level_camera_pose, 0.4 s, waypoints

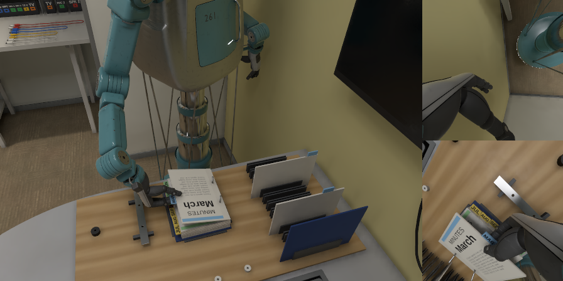R -89 755 612, 92 31 26, -29 95 -9, 0, tips 16 39 124, 21 52 125, 5 53 125. L 152 704 1314, -53 59 61, -65 -74 15, 96, tips 15 12 123, 21 -106 124, 4 -106 125. Base. Camera 1592, 1 66 75, 100 -2 0
R478689403592531526471595491000t500500500i500500500m500500500 L538676579447559561435426515096t500500500i500500500m500500500 B500500500

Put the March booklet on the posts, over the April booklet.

R478689403589539525463592488000t500499500i500500499m500500499
